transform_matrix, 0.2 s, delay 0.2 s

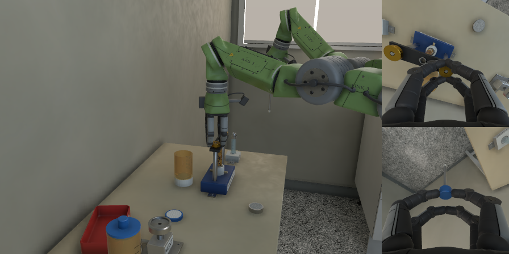R 537 -414 250, 31 -15 -94, 43 90 0, 17, tips 18 -16 131, 18 18 131, -18 5 130, -18 -6 130. L 530 67 157, 0 0 -100, -53 85 0, 0, tips 20 5 144, 18 -6 145, -18 -4 144, -18 7 145. Base. Camera 119 941 519, 47 -83 -31, -87 -49 0
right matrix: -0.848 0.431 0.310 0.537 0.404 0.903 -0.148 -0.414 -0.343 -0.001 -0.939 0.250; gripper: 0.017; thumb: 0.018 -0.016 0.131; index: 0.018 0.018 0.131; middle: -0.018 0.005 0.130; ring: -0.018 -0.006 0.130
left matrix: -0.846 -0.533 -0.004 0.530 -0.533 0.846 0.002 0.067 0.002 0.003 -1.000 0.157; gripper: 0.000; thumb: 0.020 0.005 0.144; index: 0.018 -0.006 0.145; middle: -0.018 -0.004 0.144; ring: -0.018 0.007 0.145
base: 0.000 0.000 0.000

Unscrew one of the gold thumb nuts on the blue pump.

right matrix: -0.848 0.430 0.309 0.537 0.404 0.903 -0.148 -0.414 -0.343 0.000 -0.939 0.250; gripper: 0.003; thumb: 0.018 -0.002 0.123; index: 0.018 -0.006 0.117; middle: -0.018 -0.015 0.115; ring: -0.018 0.014 0.115
left matrix: -0.030 -1.000 0.000 0.531 -1.000 0.030 0.002 0.067 -0.002 0.000 -1.000 0.157; thumb: 0.018 0.008 0.146; index: 0.018 -0.008 0.146; middle: -0.018 -0.008 0.146; ring: -0.018 0.008 0.146
